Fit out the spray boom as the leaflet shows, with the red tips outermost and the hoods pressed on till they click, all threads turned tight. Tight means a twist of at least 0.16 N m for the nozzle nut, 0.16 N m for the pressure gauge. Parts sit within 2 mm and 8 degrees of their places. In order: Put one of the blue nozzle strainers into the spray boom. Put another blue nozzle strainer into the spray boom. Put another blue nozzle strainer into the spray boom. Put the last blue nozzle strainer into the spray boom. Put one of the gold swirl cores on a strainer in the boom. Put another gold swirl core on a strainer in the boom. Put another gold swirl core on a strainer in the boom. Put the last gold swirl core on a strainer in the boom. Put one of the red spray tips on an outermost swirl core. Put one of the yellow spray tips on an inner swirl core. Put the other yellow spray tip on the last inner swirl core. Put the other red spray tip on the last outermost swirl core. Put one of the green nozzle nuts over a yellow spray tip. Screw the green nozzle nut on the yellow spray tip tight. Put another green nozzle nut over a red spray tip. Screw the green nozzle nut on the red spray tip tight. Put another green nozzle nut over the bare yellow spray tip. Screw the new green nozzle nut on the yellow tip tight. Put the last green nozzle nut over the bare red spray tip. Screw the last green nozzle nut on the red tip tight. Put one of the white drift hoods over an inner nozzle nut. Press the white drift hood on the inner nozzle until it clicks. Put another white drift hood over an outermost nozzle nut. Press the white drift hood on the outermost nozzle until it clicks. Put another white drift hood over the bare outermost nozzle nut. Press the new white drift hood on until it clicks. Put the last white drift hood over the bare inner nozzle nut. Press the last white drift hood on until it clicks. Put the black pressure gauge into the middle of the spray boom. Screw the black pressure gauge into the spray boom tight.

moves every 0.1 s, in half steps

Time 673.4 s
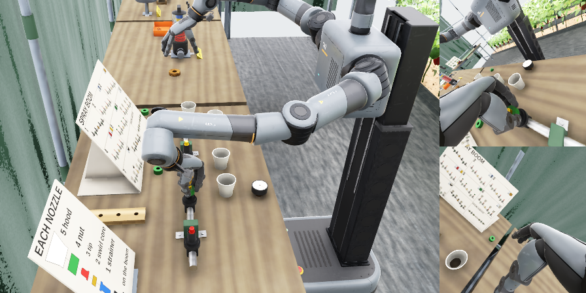C535 R465656632500600500402500480096t517487622i529606623m506607625r483594622e559621690 L484692472500600501445501417017t517470623i525441623m506433625r486457556e550640477

Rr505438458
Rr503458448 L492498507
Rr501485460
hold
Rr500500495
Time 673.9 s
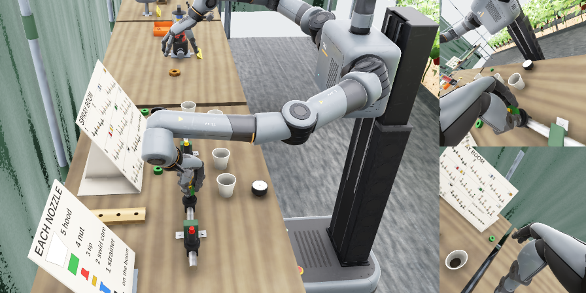C535 R465656632500600500402500480096t517487622i529606623m506607625r487540568e559621690 L484692472501600501444501417017t517470623i525441623m506432625r486457556e550640477

R494504500t500503501i500498501m500497500r500500498 Lt496481493i500505498m500515494
R481514494500506500500t500508502i499492501m500492500 Lt498493498i500502499m500505498
R468528486500514500500t500512502i499489501m500488500 Lt500501500i500499500m500499500
R458540483500518500500t500511501i499488500m500488500 L492498507t500501500i500499500m500499500
R456546477498520501500t500511500i499489500m500488500 L494496506t499502500i500499500m500499500
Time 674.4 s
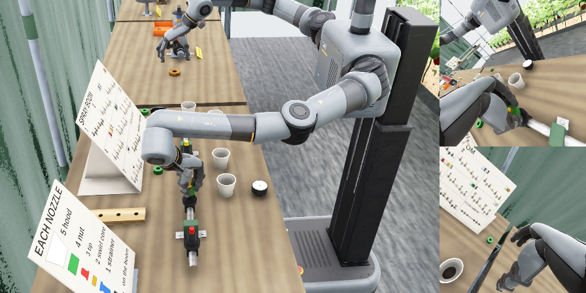C535 R458663629500600500400500491077t517500624i528592625m506594625r487540567e553624687 L484692472500600500444501417022t519472623i525438624m506430625r486457556e550639477

R456548477500520500500t500509500i499488500m500488500 L496488506t498502500i500498500m500498500
R457548479500518500500t500510500i499488500m500488500 L497476505501498502500t498505500i501494500m500495500r500501502
R459548480501518502500t500511500i499490500m500489500 L504458507501494502500t499509500i501489500m500493499r500501505e520478472
R461548479501518502500t500510500i500495500m500495500 L518444509500490500500i501489500m500496499r500503506e533466455
R463548477501518502500t500498500i500499500m500499500 L540440512500480500500t500504501i501494501m500499500r500502506
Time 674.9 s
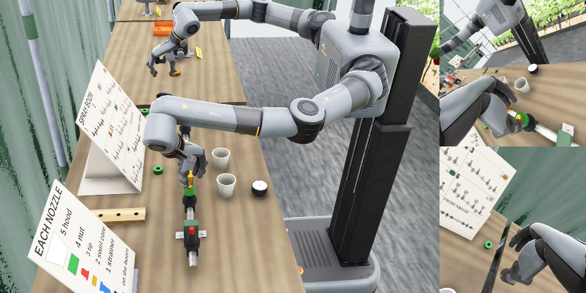C535 R446677623501600499400501509047t517515624i526578625m506579625r487540567e543630677 L486682474499600500448500414040t517481623i526426624m506424624r487460562e554635471

R463548477499518503500t500509499i499493499m500493499r500500499 L561442517500470500500t500501500m500501500r500501505
R463548477499518503500t500500499i500499500m500498500r500501500 L569446523502466499500r500500504
R463548479500518500500t500503500i500498500m500498500r500500501 L566452526502468499500
R462550481500518500500t500499500i500502500m500502500r500500501 L552468522502474499500
R463552483501518502500i500501500m500501500 L536482518502480499500
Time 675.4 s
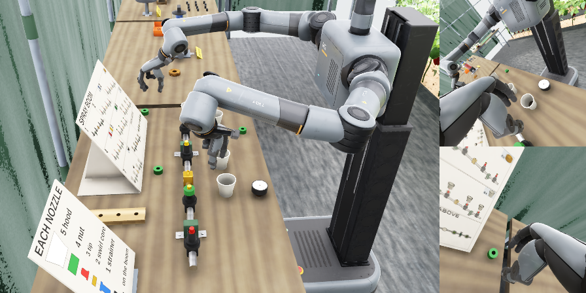C535 R436690617501600499403501525043t517516624i526576624m506576624r487540567e533636664 L502670479499600499473499404040t517481623i526425625m506425624r487460566e578629454

R463556485501516502500 L517494511
R467554484500516500500 L506498504
R475548487500512500500
R482540491501508502500 L500500500
R492526496
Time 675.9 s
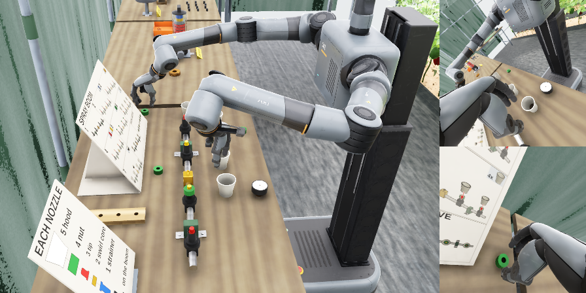C535 R428703613501600499407501536043t517517624i526576625m506577624r487540567e528641651 L503669480499600500476500403040t517481623i526425625m506425624r487460566e581628453

R500512500
hold
R500500500
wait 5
R500498500
hold
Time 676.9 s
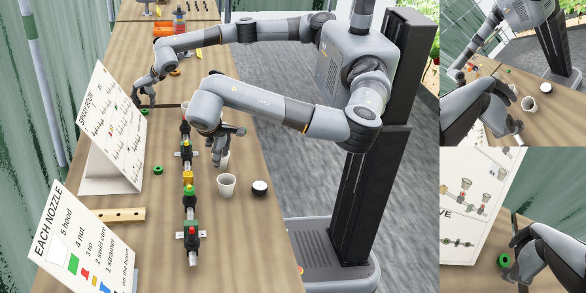C535 R428704613500600499407500536043t517517624i526576625m506577624r487540567e528642650 L503669480499600500476500403040t517481623i526425625m506425624r487460566e581628453

hold
hold
R499514496498500501500t500505500i500496500m500496500
R496526495i500498500m500498500r500500499
R499532496t500502500
R499528498t500502500i500499500m500499500
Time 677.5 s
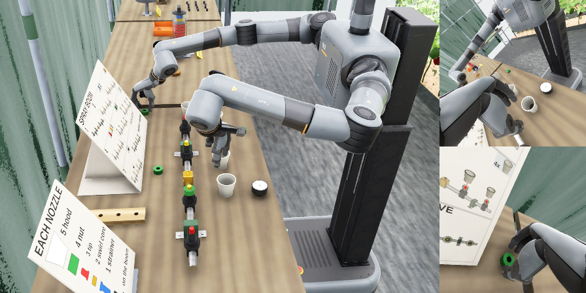C535 R428708613500600498407501536037t517520624i526574625m506574624r487540567e528644648 L503669480499600500476500403040t517481623i526425625m506425624r487460566e581628453

R500520500t500508498i500495499m500496499r500500498
R501512502t500502500i500499500m500499500r500500501
Rt500507499i500497500m500497500r500500499
Rt500496501i500501501m500500501r500500501
Rt500500501i500499500m500498500
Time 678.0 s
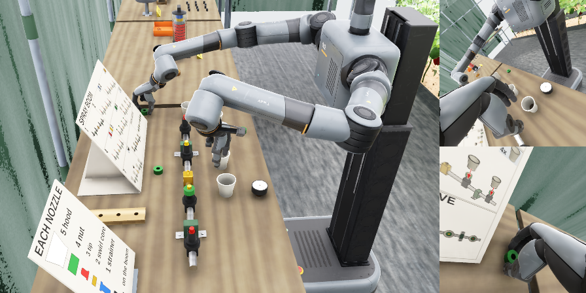C535 R428711612500600498407501536029t517526623i526571625m506571624r487540566e528645647 L503669480499600500476500403040t517481623i526425625m506425624r487460566e581628453

Rt500502501i500495500m500495500
hold
Rt500505500i500495500m500495500
Rt500500499i500495500m500501500
Rt500505499i500499500m500499500
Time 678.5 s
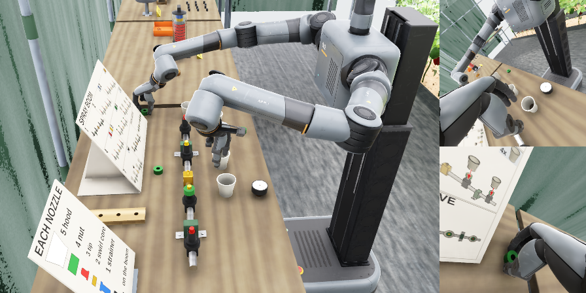C535 R428711612500600498407501536025t517526624i525566625m506568625r487540566e528645647 L503669480499600500476500403040t517481623i526425625m506425624r487460566e581628453

Rt501511497i500497499m500496498r500500498
Rt501516496i500495498m500493498r500500497
Rt501512497m500494498
Rr500500497
Rr500500497
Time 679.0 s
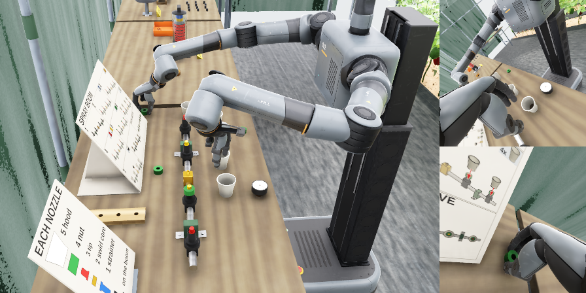C535 R428711612500600498407501536022t517528623i525566624m506568625r487540563e528645647 L503669480499600500476500403040t517481623i526425625m506425624r487460566e581628453

hold
Rr500500497
R500498500
R500486500
R502470499r500501498
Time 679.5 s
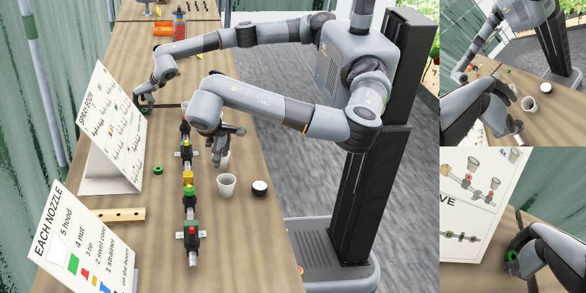C535 R428710612500600498407500536022t517528623i525566624m506568625r487540559e528645647 L503669480499600500476500403040t517481623i526425625m506425624r487460566e581628453

R509446490500494500500
R520428478500488500500
R538422462500478500500r500501499
R550428447500470500500t501512497m500493498r500501499
R557438438500464500500t501514496i499493498m500492497r500501499
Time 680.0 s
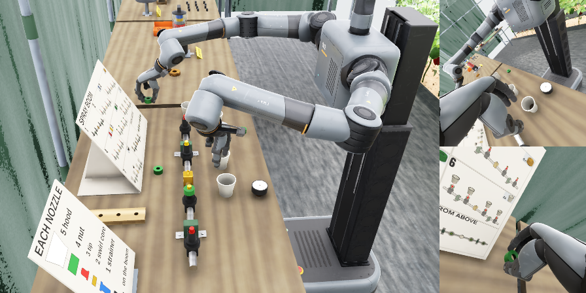C535 R435693605499600499402500521022t517528623i525566624m506568625r487542557e530637656 L503669480499600500476500403040t517481623i526425625m506425624r487460566e581628453

R560448435499462498500t502515496
R560458435499462498500
R560464435499462498500
R560470435499462498500t501515496
R562474435499462498500
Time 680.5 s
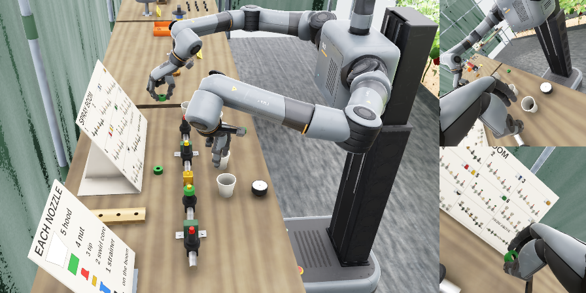C535 R452681587500600499401500485022t517528623i525566624m506567624r486543557e532633662 L503669480500600500476500403040t517481623i526425625m506425624r487460566e581628453

R562480435500462500500
R561484437500462500500
R561490437499464498500
R559496438497464499500
R547506450497470499500
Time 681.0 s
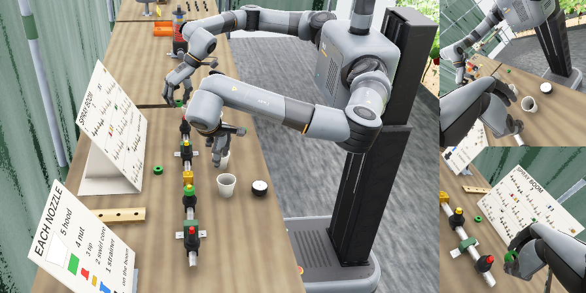C535 R469678570500600499412500452022t517528623i525566624m506567624r486543557e532633661 L503669480499600500476500403040t517481623i526425625m506425624r487460566e581628453

R533514466499480498500
R517514482500490500500
R504510494
hold
R501500502
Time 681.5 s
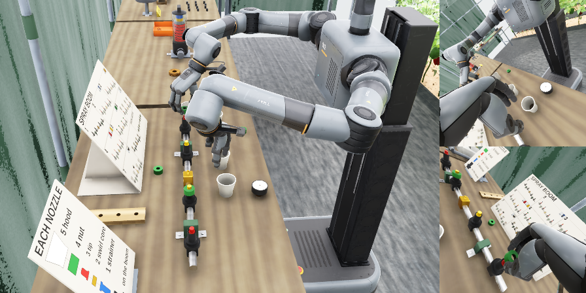C535 R474681565501600499417500444022t517528623i525566624m506567624r486543557e531635660 L503669480499600500476500403040t517481623i526425625m506425624r487460566e581628453

hold
hold
hold
R498518501
R499534503
R501534502
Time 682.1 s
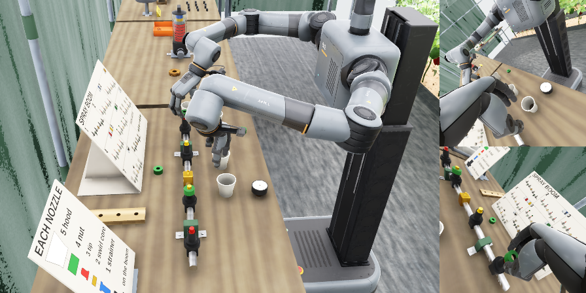C535 R474685565501600499417500444022t517528623i525566624m506567624r486543557e532637660 L503669480499600500476500403040t517481623i526425625m506425624r487460566e581628453

R500524500
R502520499
R502516499
R500510500
hold
hold
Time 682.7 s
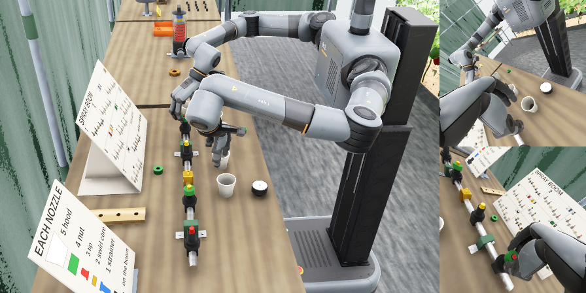C535 R474689565500600499417500444022t517528623i525566624m506567624r486543557e532639660 L503669480499600500476500403040t517481623i526425625m506425624r487460566e581628453

R500502500502516499500
R498502501501532497500
R498502501500538500500
R498502501500540500500
R498502501500538500500e492504477
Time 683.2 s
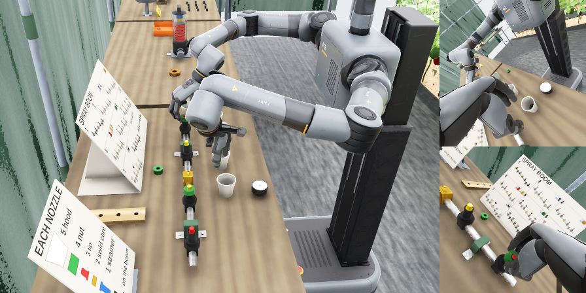C535 R473689565501600499405500467022t517528623i525566624m506567624r486543557e530637657 L504669480499600500476500403040t517481623i526425625m506425624r487460566e581628453

R497502499502538499500
R497502499500538500500
R498500501500536500500t501511497i500495499m500494498
R498500501502522499500t501504499i500498499m500498499
Rt500499500i500501500m500501500
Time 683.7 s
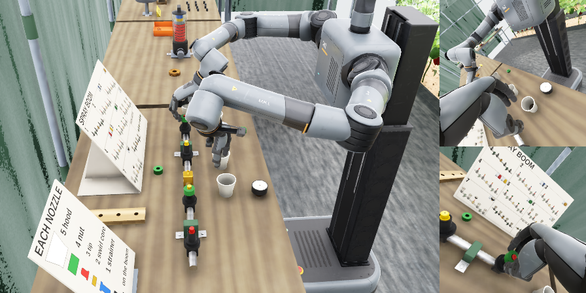C535 R473689565501600499400501498023t517527623i525565624m506567624r486543557e528637651 L503669480499600500476500403040t517481623i526425625m506425624r487460566e581627453

Rt500499500i500502500
Rt500499500i500502500m500502500
Rt500498500i500503500m500503500
Rt500494500i501506500m500506500r500499502
Rt500490500i501508501m500507501r500499505
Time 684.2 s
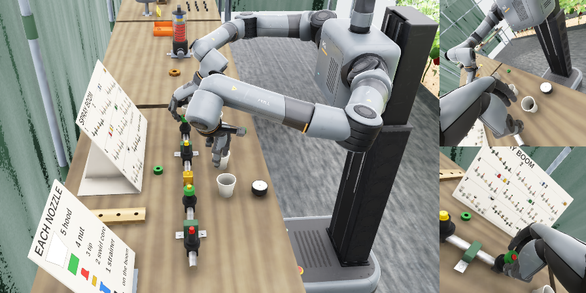C535 R473689565501600499400501498031t517523624i526570624m506571624r487542557e528637651 L503669480499600500476500403040t517481623i526425625m506425624r487460566e581627453

Rt500493500m500505500r500499505
Ri500504500m500503500r500499506
Rr500499505
Ri500501500r500499504
R498500501
